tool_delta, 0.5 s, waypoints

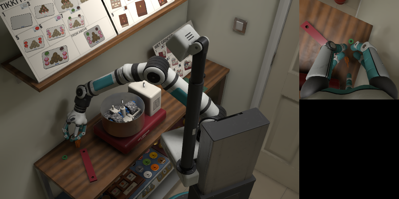R -393 1302 1138, -33 86 -40, -35 28 90, 81, tips 0 -22 147, 20 -6 147, 12 17 147, -61 84 139, -20 -6 146. Base. Camera 2286, 0 68 74, 100 0 0

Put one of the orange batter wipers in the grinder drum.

R479528510459472536463t500492500i509497500m506508500r543440508l491497501
